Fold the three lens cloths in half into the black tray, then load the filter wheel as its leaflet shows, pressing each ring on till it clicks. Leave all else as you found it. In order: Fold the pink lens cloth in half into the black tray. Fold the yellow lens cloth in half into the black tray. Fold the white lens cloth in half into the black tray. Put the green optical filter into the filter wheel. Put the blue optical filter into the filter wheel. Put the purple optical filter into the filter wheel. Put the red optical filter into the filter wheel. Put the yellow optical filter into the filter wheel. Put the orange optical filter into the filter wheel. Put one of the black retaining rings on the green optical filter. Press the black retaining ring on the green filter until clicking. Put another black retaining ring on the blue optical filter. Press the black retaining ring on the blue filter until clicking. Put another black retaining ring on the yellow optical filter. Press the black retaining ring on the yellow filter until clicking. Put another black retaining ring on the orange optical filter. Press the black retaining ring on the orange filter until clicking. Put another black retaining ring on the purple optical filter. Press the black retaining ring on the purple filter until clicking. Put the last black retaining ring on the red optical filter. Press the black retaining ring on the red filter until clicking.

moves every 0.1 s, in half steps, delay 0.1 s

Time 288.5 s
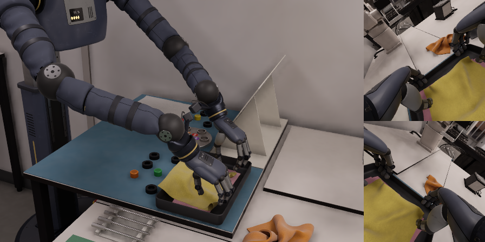C524 R524657476504599513596500473042t515519624i521575626m504575625r487576621l472577610e424589494 L539658515492599488414500552041t515481624i521425625m504425625r487424621l472423609e499597610

R492480503498500496500 L492478503498502496500e509498514
R486478504495498493500 L486478507499502492500
R474476512494496492500e447502467 L475476513498502487500
R460472518494496489500 L464474519496504486500
R448472523492496488500 L456474526496504486500
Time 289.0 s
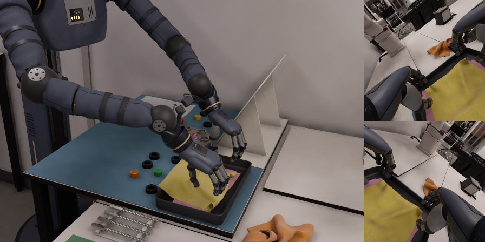C524 R519651478510599509597493475042t515519624i521575626m504575625r487576621l472577609e413590486 L534651517501599486416508553041t515481624i521425625m504425625r487424621l472423609e501599617

R441474528493496486500 L447474528496504486500
R437480530493496486500 L442480529498504485500
R438486528492496488500 L445486529498502485500
R445492526492498488500 L449492527496502486500e491514532
R450498523492498488500 L453498526496504486500
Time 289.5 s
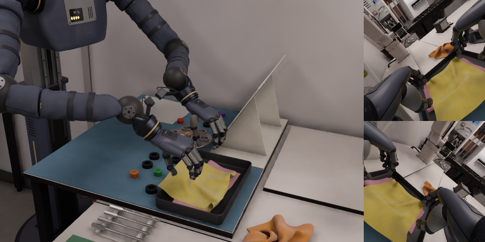C524 R504646485522598502596479479042t515519624i521575626m504575625r487576621l472577609e391594482 L520646524514597483419521555041t515481624i521425625m504425625r487424621l472423609e498605628

R456502520492496488500 L459502523499504486500
R459504520491496489500 L460504521498502487500
R463504518492498491500 L463504518498502487500
R464504516495498490500 L466506518498502487500
R470504513495498490500 L470506516498502490500
